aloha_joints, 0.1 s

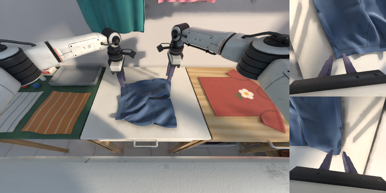R joints 90 14 -102 46 -81 82 -58, 618 -157 842, -1 0 -100, 100 0 -1, 39. L joints 86 22 -93 68 -91 85 -44, 567 136 842, 0 0 -100, -100 1 0, 39. Torso joints 324. Base. Head 0 55. Camera 143 0 1283, 58 0 -81, 0 -100 0
[1.508, 0.379, -1.624, 1.179, -1.596, 1.477, -0.774, 0.31, 1.569, 0.238, -1.783, 0.802, -1.422, 1.423, -1.016, 0.30, 0.324, 0.000, 0.000, 0.000, 0.000, 0.951]

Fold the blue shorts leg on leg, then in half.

[1.489, 0.377, -1.630, 1.178, -1.608, 1.456, -0.771, 0.31, 1.546, 0.225, -1.787, 0.775, -1.428, 1.403, -1.027, 0.30, 0.324, 0.000, 0.000, 0.000, 0.000, 0.950]
